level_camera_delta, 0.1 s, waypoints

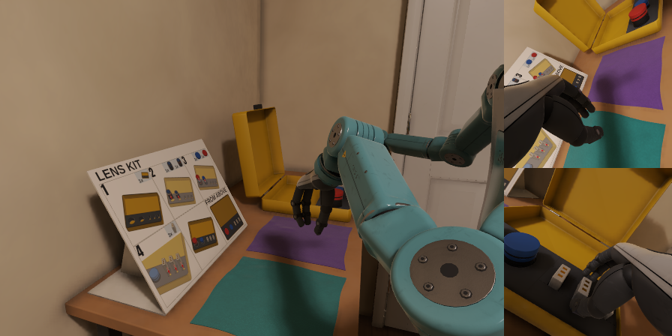R 349 349 1171, -25 95 -16, -92 -18 36, 45, tips 16 18 124, 22 77 126, 4 78 125. L 125 267 597, -3 100 4, 45 5 -89, 27, tips 15 -26 124, 21 -67 125, 4 -68 126. Base. Camera 407, 0 24 97, 100 0 0

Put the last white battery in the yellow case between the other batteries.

R500498500500500500505t498494500m500500500 L498502496500500500507t500505500i500495500m500495500 B500500500
